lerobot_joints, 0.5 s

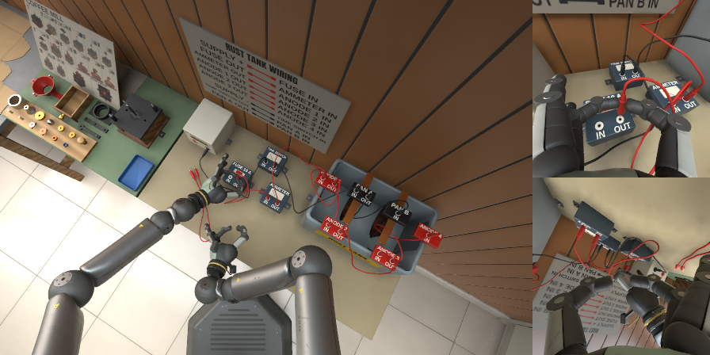R joints 66 6 -134 98 39 -105 -20, 515 -35 878, 85 -27 -45, 2 88 -48, 22, tips 0 -21 129, 23 103 129, 0 19 131, -23 103 129. L joints 49 24 -84 68 -1 1 147, 694 -41 868, 58 -70 -40, -77 -64 0, 5, tips 0 14 128, 23 -83 144, 0 -9 132, -23 -77 145. Torso joints 822. Base. Camera 386 -149 1969, 27 1 -96, 0 -100 -1
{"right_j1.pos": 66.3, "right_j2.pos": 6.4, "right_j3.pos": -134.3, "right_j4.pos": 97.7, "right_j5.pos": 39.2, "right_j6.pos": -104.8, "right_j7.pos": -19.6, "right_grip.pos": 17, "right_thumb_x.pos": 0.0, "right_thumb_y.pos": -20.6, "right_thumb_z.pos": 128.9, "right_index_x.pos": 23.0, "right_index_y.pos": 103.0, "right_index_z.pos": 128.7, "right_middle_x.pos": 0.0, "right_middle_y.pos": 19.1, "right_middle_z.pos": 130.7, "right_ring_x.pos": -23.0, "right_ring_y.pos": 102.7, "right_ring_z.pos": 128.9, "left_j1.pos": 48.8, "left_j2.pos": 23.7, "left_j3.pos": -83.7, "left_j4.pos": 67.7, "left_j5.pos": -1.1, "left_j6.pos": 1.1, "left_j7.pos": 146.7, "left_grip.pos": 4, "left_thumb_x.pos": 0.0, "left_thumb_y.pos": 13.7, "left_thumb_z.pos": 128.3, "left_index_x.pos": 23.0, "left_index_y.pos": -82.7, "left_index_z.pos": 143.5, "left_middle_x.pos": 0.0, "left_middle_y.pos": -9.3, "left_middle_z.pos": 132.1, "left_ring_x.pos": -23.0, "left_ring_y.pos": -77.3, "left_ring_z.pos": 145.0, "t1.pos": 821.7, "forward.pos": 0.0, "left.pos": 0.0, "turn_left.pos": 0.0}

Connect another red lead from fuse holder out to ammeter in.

{"right_j1.pos": 66.3, "right_j2.pos": 6.4, "right_j3.pos": -134.3, "right_j4.pos": 97.7, "right_j5.pos": 39.2, "right_j6.pos": -104.9, "right_j7.pos": -19.6, "right_grip.pos": 17, "right_thumb_x.pos": 0.0, "right_thumb_y.pos": -20.5, "right_thumb_z.pos": 128.8, "right_index_x.pos": 23.0, "right_index_y.pos": 102.9, "right_index_z.pos": 128.5, "right_middle_x.pos": 0.0, "right_middle_y.pos": 19.0, "right_middle_z.pos": 130.8, "right_ring_x.pos": -23.0, "right_ring_y.pos": 103.2, "right_ring_z.pos": 128.2, "left_j1.pos": 46.0, "left_j2.pos": 22.3, "left_j3.pos": -82.9, "left_j4.pos": 63.8, "left_j5.pos": 3.7, "left_j6.pos": 6.3, "left_j7.pos": 145.0, "left_grip.pos": 0, "left_thumb_x.pos": 0.0, "left_thumb_y.pos": 4.7, "left_thumb_z.pos": 122.3, "left_index_x.pos": 23.0, "left_index_y.pos": -78.7, "left_index_z.pos": 144.9, "left_middle_x.pos": 0.0, "left_middle_y.pos": 5.7, "left_middle_z.pos": 123.1, "left_ring_x.pos": -23.0, "left_ring_y.pos": -77.7, "left_ring_z.pos": 144.7, "t1.pos": 821.6, "forward.pos": 0.1, "left.pos": 0.2, "turn_left.pos": 0.0}
